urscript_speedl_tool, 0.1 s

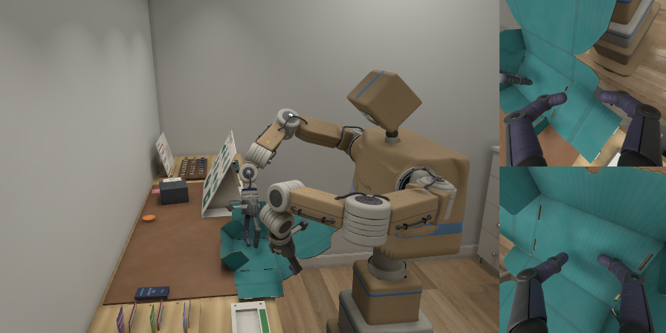R -10 657 1215, 3 92 -40, -38 38 85, 45, tips 0 -31 146, 0 31 146. L 86 619 1031, 13 83 54, 57 38 -73, 44, tips 0 31 130, 0 -30 130. Base. Camera 693, -1 30 95, 100 3 0

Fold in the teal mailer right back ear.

speedl(in_tool([0.000, 0.000, 0.000, 0.00, 0.00, 0.00]), a=5) # right
rq_move(109) # right
set_thumb([0.000, 0.000, 0.000]) # right
set_index([0.000, 0.000, 0.000]) # right
speedl(in_tool([-0.002, 0.045, 0.093, 0.00, 0.00, 0.00]), a=5) # left
rq_move(165) # left
set_thumb([0.000, 0.000, 0.000]) # left
set_index([0.000, 0.000, 0.000]) # left
set_base([0.000, 0.000, 0.00])
